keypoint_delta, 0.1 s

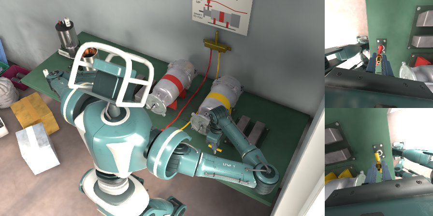R 167 1190 828, 0 100 0, -54 0 -84, 15. L -269 1194 1087, -1 100 1, 72 0 70, 15. Base. Camera 1328, -4 75 66, 100 6 0

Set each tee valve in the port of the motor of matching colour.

R493455509492499487509499513 L514455505491500488514500508 B500500500
